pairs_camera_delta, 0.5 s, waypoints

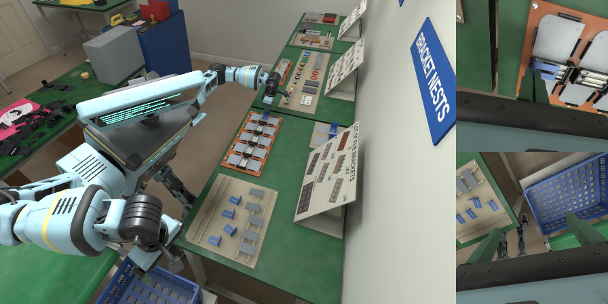R -155 267 596, 3 68 73, -54 63 -56, 110. L 234 -249 1413, -3 62 79, -38 72 -58, 1. Base. Camera 923, -3 -68 -73

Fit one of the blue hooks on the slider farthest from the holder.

R: position x=+0 y=+0 z=+0 | L: position x=+1 y=+4 z=+4 rotation rx=-0.5 ry=+0.4 rz=-0.4 grip=-1 | base forward=+0 left=+0 turn_left=+0.0
